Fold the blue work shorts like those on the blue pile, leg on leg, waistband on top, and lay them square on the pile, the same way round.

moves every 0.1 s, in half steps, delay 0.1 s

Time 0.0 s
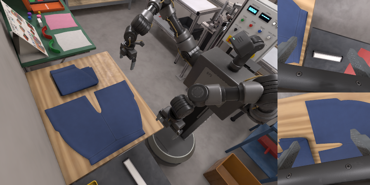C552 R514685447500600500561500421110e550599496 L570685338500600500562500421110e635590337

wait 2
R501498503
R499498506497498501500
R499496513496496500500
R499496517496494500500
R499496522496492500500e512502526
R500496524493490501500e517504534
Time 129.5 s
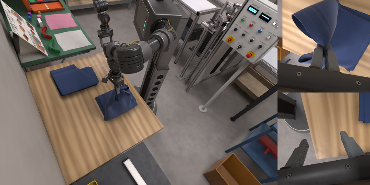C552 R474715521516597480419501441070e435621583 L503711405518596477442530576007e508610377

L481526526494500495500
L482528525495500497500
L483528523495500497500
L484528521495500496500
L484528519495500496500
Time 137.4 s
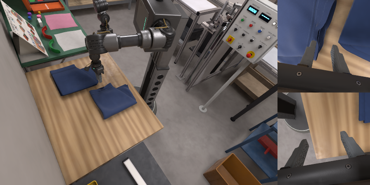C552 R474715521516597480419501441070e435621583 L471741448515597479442526577039e473636420

L536480466510500507500
L537480464510500507504
L539480463512498508500
L542484462512498508503
L545490457512500508500
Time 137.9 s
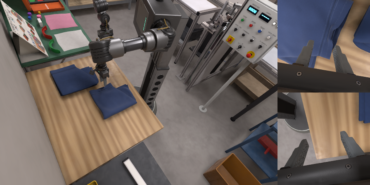C552 R474715521516597480419501441070e435621583 L480737440510599487440516579046e482632401

L545496455511500510500
L546498453511500510500
L548500454510500507503
L549504452509502504500e587524419
L549506452508502506500e597530420
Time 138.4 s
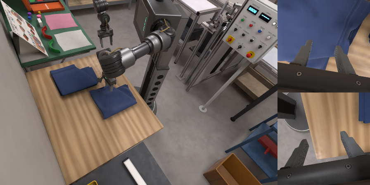C552 R474715521516597480419501441070e435621583 L492737429503600496440504580049e500634381

L549508452508500506500
L547508451508500506504
L545510455508500506500
L545512457508500506500
L542514458508500506500
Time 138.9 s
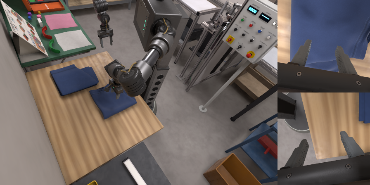C552 R474715521516597480419501441070e435621583 L504739415497600504440495580053e525638365

L539516459508502506500
L536516462506502505500
L534518465506500505503
L531518471506500505500
L528516473505500504500
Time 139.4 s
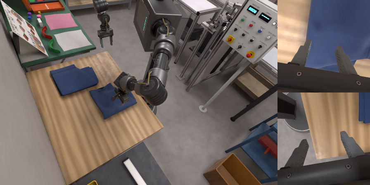C552 R474715521516597480419501441070e435621583 L513743407493599510441488580055e548639359

L517510482
hold
hold
hold
hold
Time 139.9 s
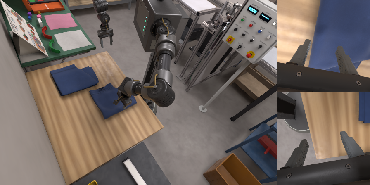C552 R474715521516597480419501441070e435621583 L515745405492599511442486580056e552639358

hold
hold
L500506500
L500512500
L500516500
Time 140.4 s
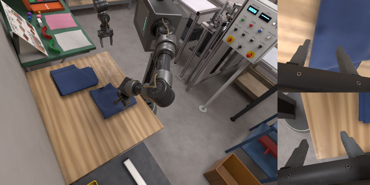C552 R474715521516597480419501441070e435621583 L515746405492599511442486580056e552640358

L500518500
L500520500
L500522500
L500524500
L500524500
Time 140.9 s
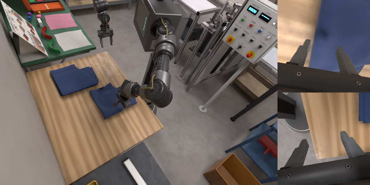C552 R474715521516597480419501441070e435621583 L515751405492599511442487580056e550642359

L500524500
L503524499
L502522501
L500522500
L498522499
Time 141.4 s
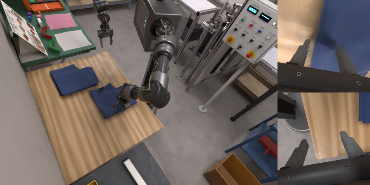C552 R474715521516597480419501441070e435621583 L515757405492599511442486580056e548646360

L500520500
L500516500
L502514501
hold
L500504500
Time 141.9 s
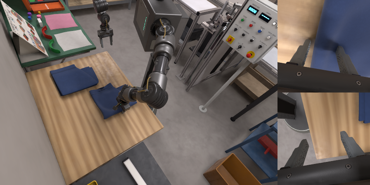C552 R474715521516597480419501441070e435621583 L515761404492599511442486580056e547648360

hold
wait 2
L499502502496500498500
hold
L499502502497500496500
L500504500
